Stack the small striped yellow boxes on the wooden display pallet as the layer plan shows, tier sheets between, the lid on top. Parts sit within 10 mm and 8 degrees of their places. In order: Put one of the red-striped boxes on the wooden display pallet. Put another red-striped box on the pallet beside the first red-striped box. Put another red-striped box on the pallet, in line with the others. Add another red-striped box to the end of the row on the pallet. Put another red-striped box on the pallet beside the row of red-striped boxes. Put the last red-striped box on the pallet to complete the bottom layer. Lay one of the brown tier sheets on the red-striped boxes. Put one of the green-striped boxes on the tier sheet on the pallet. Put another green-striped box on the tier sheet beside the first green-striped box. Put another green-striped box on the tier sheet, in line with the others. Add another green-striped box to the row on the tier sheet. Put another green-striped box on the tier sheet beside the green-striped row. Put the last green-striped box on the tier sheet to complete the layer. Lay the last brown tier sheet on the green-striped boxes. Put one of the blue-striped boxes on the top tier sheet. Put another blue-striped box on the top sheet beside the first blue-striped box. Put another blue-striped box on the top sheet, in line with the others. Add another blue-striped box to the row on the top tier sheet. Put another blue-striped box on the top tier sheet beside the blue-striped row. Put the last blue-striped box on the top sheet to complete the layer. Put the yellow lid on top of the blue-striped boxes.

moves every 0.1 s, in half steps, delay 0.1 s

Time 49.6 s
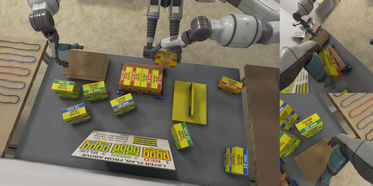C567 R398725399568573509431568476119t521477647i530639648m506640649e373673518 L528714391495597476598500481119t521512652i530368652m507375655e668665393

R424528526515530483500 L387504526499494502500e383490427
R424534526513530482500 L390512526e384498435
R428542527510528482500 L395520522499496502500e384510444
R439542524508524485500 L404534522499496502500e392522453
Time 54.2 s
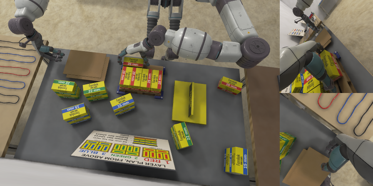C567 R375738407582557492443582507038t521528653i530585654m506587654e374673522 L489734396496596473599501488119t522526647i530352641m506359649e626675374

Rt500503500i500496500m500496500 L522426496500502500500t500498501i500503503m500502501e523444507
Rt500503500 L541442493t500498501i500503503e546456514
Rt500504499m500497499 L564466487501504498500i500503503
R501498498t500501500m500499500 L581482483501504498500i500503502
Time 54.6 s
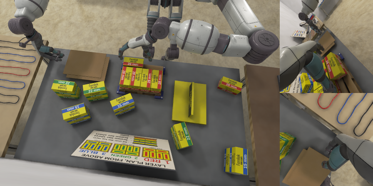C567 R375738407582557492443582507027t522534653i530581654m506582654e374673522 L494720395495596473599501487119t522523647i530355644m506361649e635666376

Rt500501500i500499500 L598498480501504498500i500503502
Rt500506499i500495499m500498500 L606506479501506498500i500503502e615504553
Rt499500500i500501500m500501500 L610512477501506498500i500503502e620506563
Rt500498500i500502500m500501500 L610512477501506498500i500503502e616506570
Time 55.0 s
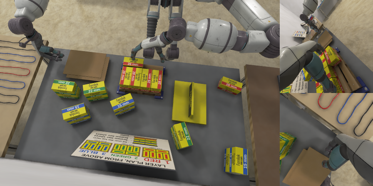C567 R375738407582557492443582507021t522538653i530578654m506580654e374673522 L514720391494596473598501482119t522523647i530358647m506361649e658667387

L610514477501506498500e611512576
L610514477501506498500e604512581
L610514477501504498500e598512586
L610512477501504498500e589510589
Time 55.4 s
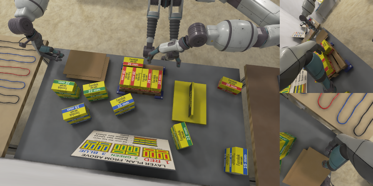C567 R375738407582557492443582507026t521535653i530581654m506581654e374673522 L534722387493596474598501479119t521523647i530361648m506361649e675669399

L610512477501506498500e584510592
L612514479501506498500e571510592
L610514477501506498500e562510590
L610516477501506498500e558508588
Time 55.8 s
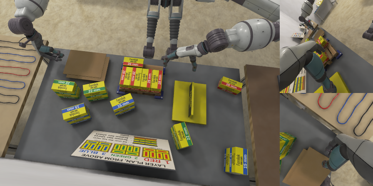C567 R375738407582557492443582507026t521535653i530581654m506581654e374672522 L560724382492596474597502474119t522523647i530361648m506361649e697672423

L610516477503506497500e549508583
L610516477501506496500e542506579
L610514477500506497500e538502578
L612518479501504498500e532500573
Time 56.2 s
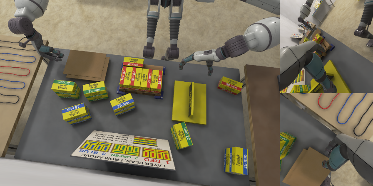C567 R375737407582557492443582507026t521535653i530581654m506581654e374672522 L582727377491596475595501470119t522523647i530361648m506361649e706673441

L610516477501504498500e525498565
L612514476501506498500
L612514476500506497500
L610516477501506496500
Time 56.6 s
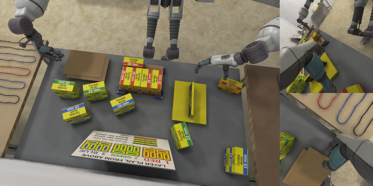C567 R375738407582557492443582507026t521535653i530581654m506581654e374673522 L605730373489596476594502466119t522523647i530361648m506361649e711673454

L608516477
L602516478501504498500
L588512482501504498500
L569510486500504497500
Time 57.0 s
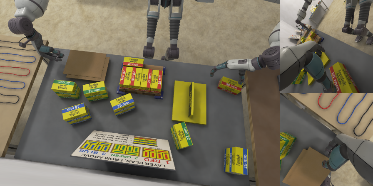C567 R375738407582557492443582507026t521535653i530581654m506581654e374673522 L624733369489596476593501463119t522523647i530361648m506361649e713673460

L546508490
L529506494501502498500
L514502496
hold
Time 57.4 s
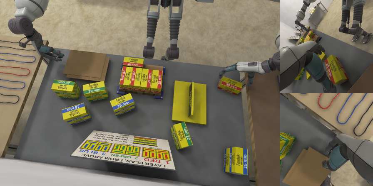C567 R375738407582557492443582507026t521535653i530581654m506581654e374673522 L635734367489597476592501461119t522523647i530361648m506361649e714673463

L500500500500500497500
hold
hold
L498508499
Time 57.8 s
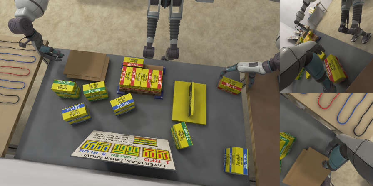C567 R375738407582557492443582507026t521535653i530581654m506581654e374673522 L636734367490597477592500460119t522523647i530361648m506361649e714673463

L497516497
L497532497
L498542496
L498552496
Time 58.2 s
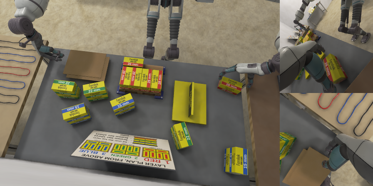C567 R375738407582557492443582507026t521535653i530581654m506581654e374673522 L635739366490597477592500460119t522523647i530361648m506361649e713674462

L498552499
L500542500e500498494
L502526501
L500510500
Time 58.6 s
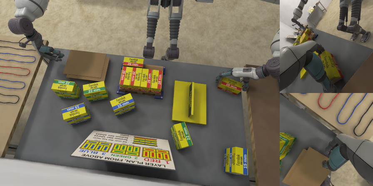C567 R375738407582557492443582507026t521535653i530581654m506581654e374673522 L635748366490597477592500460119t522523647i530361648m506361649e713674460

hold
L500500500
hold
Lt500499500i500503501m500502501
L500502500t500495502i500506503m500505503
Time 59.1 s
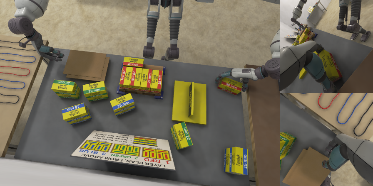C567 R375738407582557492443582507026t521535653i530581654m506581654e374673522 L635749366490597477592500460119t521522647i530362648m506361650e713674460

L500504500t500492505i500509505m500508505
L500506500t500490505i500510505m500510504
L500506500t500494503i500499500m500511502
L500508500t501499499m500511500
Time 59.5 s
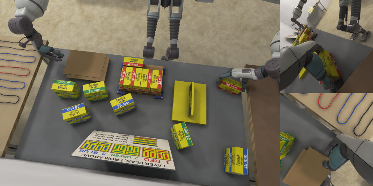C567 R375738407582557492443582507026t521535653i530581654m506581654e374673522 L635749366490597477592500460119t520521649i530364651m506373655e713674460

Li500501500m500511500
Lt501488504i500509503m500501500
Lt499476507i500516505m500502501
Lt500465508i500520506m500507501
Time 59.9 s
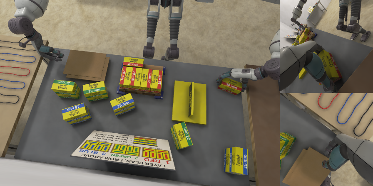C567 R375738407582557492443582507026t521535653i530581654m506581654e374673522 L635750366490597477592500460119t521519649i530367652m506376654e713675460

Lt501463507i499521506m500510501
Li499522506m500511501
L497504500
L493496502
L483482504500498500500
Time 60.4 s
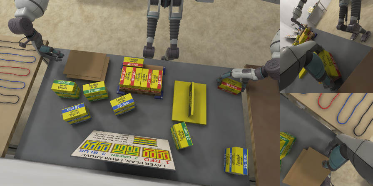C567 R375738407582557492443582507026t521535653i530581654m506581654e374673522 L635749366490597477592500460119t520515651i530365651m506376655e713675460

L469460508
L455442511498496499500
L433436518498496499500
L416438522500494500500
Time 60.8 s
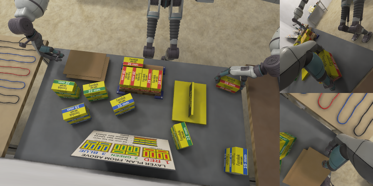C567 R375738407582557492443582507026t521535653i530581654m506581654e374673522 L629743367490597476592500462119t520515651i530365651m506376655e713674460

L407444524502494501500
L400448526502492501500
L397454526500492500500t502467506i499524506
L396456528499492502500e486490456
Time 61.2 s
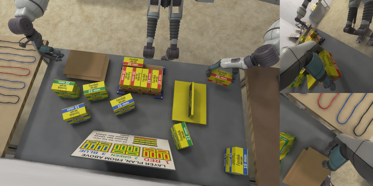C567 R375738407582557492443582507026t521535653i530581654m506581654e374673522 L611731372492597476594499467119t520515651i530365651m506376655e712673455

L394462529500492503500e481488446
Re503498500 L391464530500492503500e478488440
L390470528500494503500e471496430
L390470528499494502500e462486422
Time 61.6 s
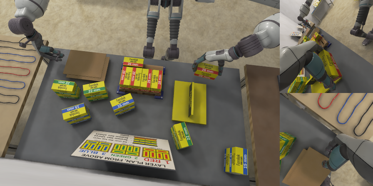C567 R375737407582557492443582507026t521535653i530581654m506581654e374673522 L586722379494597476596499473119t521516651i530367652m506376655e706671440

L389478530500492500500
L389474530499492502500
L389480530500492503500t500467506e440486407
L390482528500492503500e433480407
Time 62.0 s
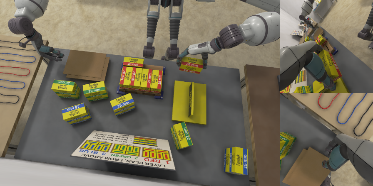C567 R375738407582557492443582507026t521535653i530581654m506581654e374672522 L564717385496597475598499479119t521516651i530367652m506376655e695668421

L391492527500492503500e423482406
L396504528499494502500e422488410
L402526526499494502500e419504416
L414542523499494502500e426516427
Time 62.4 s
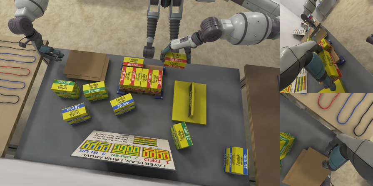C567 R375738407582557492443582507026t521535653i530581654m506581654e374673522 L542717391497597475599499484119t521516651i530367652m506376655e679665402

L430552519500496503500e435528443
L448548513500498503500e452530461
L468536509499498502500
L482524505
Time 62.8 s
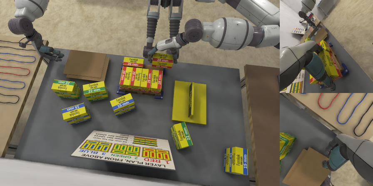C567 R375738407582557492443582507026t521535653i530581654m506581654e374673522 L528727394497597475599499488119t521516651i530367652m506376655e667670393

L493512502t499468506i500522506m501511501
hold
hold
hold
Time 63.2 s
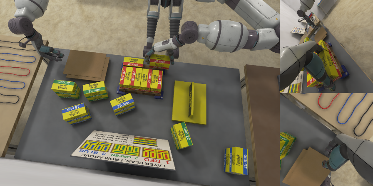C567 R375738407582557492443582507026t521535653i530581654m506581654e374673522 L527729395497597474599500488119t520516651i531366652m507376655e666672392

R500508500 L500506497
R500518500 L501512493
R503532500 L500522484t501468506i499524506m499511500
R507540498 L500528479500500503500
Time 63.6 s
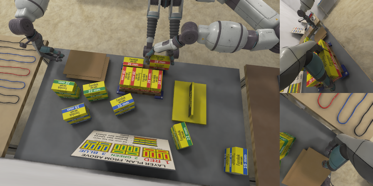C567 R375740407582557492443582507026t521535653i530581654m506581654e374672522 L527731394497597474599500488119t519516651i531366652m507376655e666673392

R513542498 L499532480
R520534496498502499500 L499530483
R524524497 L499520489
R528516498 L498512496
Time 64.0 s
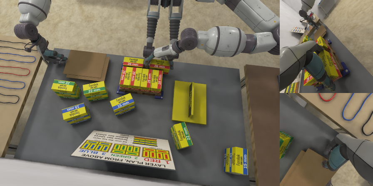C567 R377747406582557492444582507026t522535653i530581654m506581654e374672521 L526736390496597475599501488119t520516651i530367652m506377655e667677393

R531506498 Lt502468506i498523505
R528502498
R521500497
R513500498
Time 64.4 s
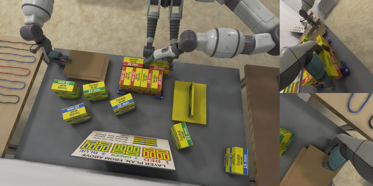C567 R384749406582557491444582507026t522535653i530581654m506581654e374672521 L526738389496597475599501488119t521516651i529369652m506377655e667678393

Li500520505
hold
hold
Rt500503500i500498500m500497500 L500502500t500484504i500510503m500506500
Rt500504500i500496500m500495500 Lt500501500i500501500m500501500
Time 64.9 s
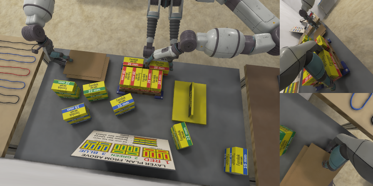C567 R385749406582557491444582507026t522535653i530581654m506581654e374672521 L526738389496597474599501488119t521516651i530369652m506376655e667678393

R496500502499500489500 L500502500i499500500m500499500
R492498501497500476500t500503500i500496500m500495500 Lt500498500
R486498501496500468500t500503500i500496500m500495500 Lt500498500i500501500m500500501
R486498501495500463500i500496500m500495500e496508486 Li500501500m500499501
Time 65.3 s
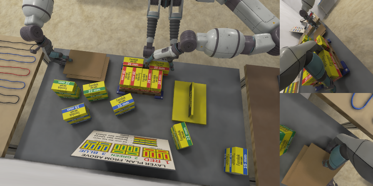C567 R384748406588548491453588506016t522539653i530576654m506575654e374672520 L526738389496597474599501488119t521520649i529366651m506374655e667678393

R487498502496500465500t500503500i500496500m500495500e497510482 Lt500504498i500496497m500495500e498492499
R490498502497500470500t500503500i500496500m500495500 L500498500t500503498i500493496m500492497
R493496499497500482500t499503500i500496500m500495500 L502488501t500501499m500491496
R497500500499500492500t499503500i500496500m500495499 L503480503500502503500t500498500i500498499
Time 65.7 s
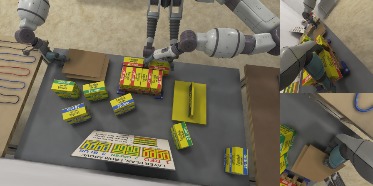C567 R382747406596526490474596503007t522543653i530571654m506569655e373673516 L526738389496597474599501488119t521523647i529361648m506368653e667677393

Rt500503500i500496500m500496499 L506470505501506514500t500498501i500501501m500497498
Rt500499500i500495500m500499500 L509470508504508525500i500502502
R502494501500500494500t500502499i500499499 L506474508506506529500i500503502
R502488501498500487500t501508498i500497498m500498499 L500482506503506527500
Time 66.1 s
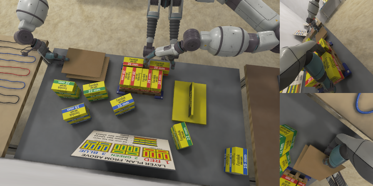C567 R382747406597524490476597503003t521543653i530566655m506566655e373673516 L527732391484596476598512484119t521521648i529362649m506364651e675678399

R500478500497500476500t501513496i500495497m500496498 L486490507501504517500
R504470498497500470500t501513496i500494497m500495497 L473496506501502508500
R512462495497500473500i499493497 L466498505
R524458491497500479500i499493498 L465500504e470502474
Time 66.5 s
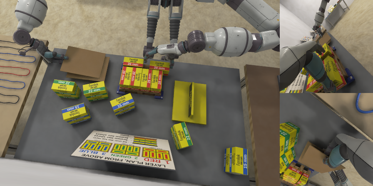C567 R383742406599510489490599502000t522546652i530566653m506566654e373673514 L524730392474594478596522482119t521521648i529363650m506364651e676681400

R536452489498500485500 L468500504t501499500
R546452487 L470500503t501498500
R556456485501500496500 L482498503
R561460482500500497500e504504511 L497492500t500498501
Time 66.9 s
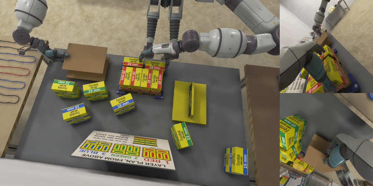C567 R391731403599499489501600500000t521546652i529566654m506565654e373673516 L517730393474594478596523482119t522521648i529363650m506364651e668682394

R567468482e504506511 L512476495500498500500
R570474481e500504506 L521460489500496500500
R574478480 L520452477501488498500t500501500
R572484478 L516456466504482498500
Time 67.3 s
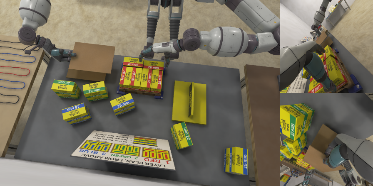C567 R405725399599498489502600500000t521546652i529566654m506565654e373674517 L519724391474594477596523484119t522520649i529363650m506364651e671678396

R574486477 L517468451504474498500
R572490478 L519482439504468495500e503484503
R575490478 L520494435504464495500e500490500
R575490478 L520498432504462495500e494496498
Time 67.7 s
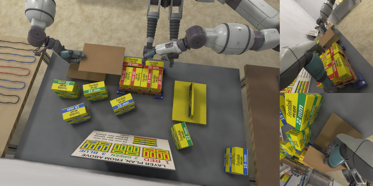C567 R421722395599498489502600500000t521546652i529566654m506565654e373673515 L523719381481595476598521504119t522521648i529363650m506364651e672674397

R575490478 L520500429505460497500e493500496
R575490478 L518498428505460497500
R574494480 L519500426505460497500
R574496480500500497500 L521500428504460498500
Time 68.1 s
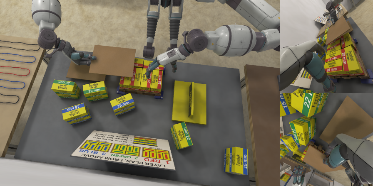C567 R436720390599498489502600500000t521546652i529566654m506565654e372672510 L527719366490597477593517532119t522521648i529363650m506364651e671675396

R575500478 L521500428504460498500e489498491
R575502478 L521500428504462498500e484494488
R572506478500502500500 L519500426505462497500e483494485
R567508482 L519500426504462498500e479498484
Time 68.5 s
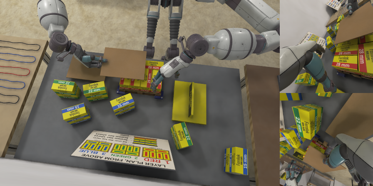C567 R452720386599497489503600500000t521546652i529566654m506565654e372672502 L532718351497598480581514557119t522521648i529363650m506364651e668674394

R559510485 L521498428506460500500e475498483
R547508488t500512496 L521498428506460500500e479498484
R532506491 L521500428506462500500e475498483
R518504495 L521502428506462500500e473498482
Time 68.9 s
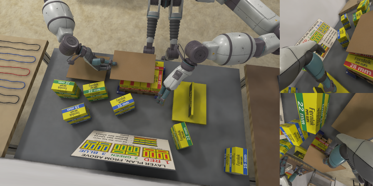C567 R463722383599497489503600500000t521546652i529566654m506565654e371672496 L537718337502599485562511578119t522521648i529363650m506364651e664674390

R508502497 L521500428504462501500e469498481
L521500428504460501500e469498481
L522498426504460501500e469496481
L521500428504462501500e469498481
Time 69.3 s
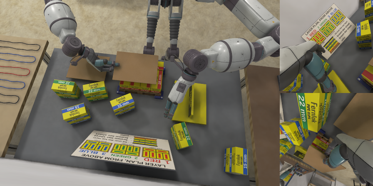C567 R465722382599497489503600500000t521546652i529566654m506565654e371672496 L541718324504599490541508591119t522521648i529363650m506364651e660673388

L522500426503462503500e466498481
L521500428503462503500e468498482
L522500426505462504500e462498480
L521502428505462504500e463500481
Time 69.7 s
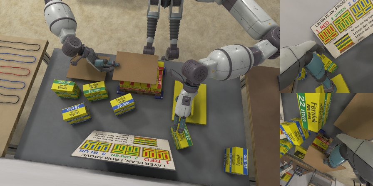C567 R465722382599497488503600500000t521546652i529566654m506565654e371672496 L545718309504600495514504599119t522521648i529363650m506364651e653673384

L522502429503462503500e461500481
L521502433502466504500e462500483
L518502444500470503500e469500486
L514502454500476503500e475500489
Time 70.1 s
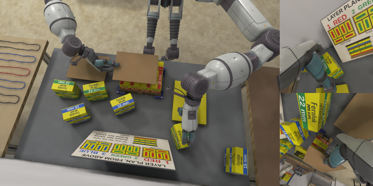C567 R465722382599497488503600500000t521546652i529566654m506565654e371672496 L550718293501600500485500599119t522521648i529363650m506364651e644673380

L508502470500484500500
L506500481500490500500
hold
L501500498
